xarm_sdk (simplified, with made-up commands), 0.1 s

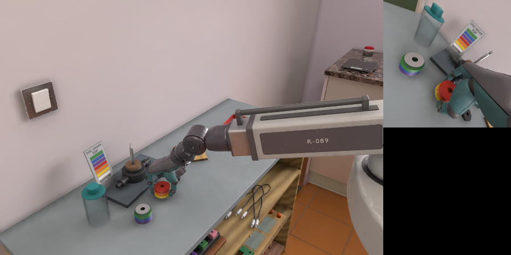R 657 9 883, 1 0 -100, 100 -5 1, 43, tips 15 17 122, 24 74 123, 6 75 123, -8 29 65, -17 31 57. Base. Camera 328 713 1535, 27 -83 -48, -95 -31 -1
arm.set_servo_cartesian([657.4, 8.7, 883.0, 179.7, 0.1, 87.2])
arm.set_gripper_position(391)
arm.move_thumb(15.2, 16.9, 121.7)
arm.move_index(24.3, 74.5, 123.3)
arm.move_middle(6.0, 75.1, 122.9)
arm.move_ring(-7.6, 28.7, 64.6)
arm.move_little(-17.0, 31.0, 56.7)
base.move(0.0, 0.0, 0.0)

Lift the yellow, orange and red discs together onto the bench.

arm.set_servo_cartesian([658.2, 9.2, 874.1, 179.7, 0.1, 87.2])
arm.set_gripper_position(256)
arm.move_thumb(16.5, 34.1, 117.9)
arm.move_index(22.9, 64.0, 121.9)
arm.move_middle(6.0, 66.0, 120.6)
arm.move_ring(-7.8, 29.0, 63.7)
arm.move_little(-16.6, 31.1, 57.3)
base.move(0.1, 0.1, 0.0)
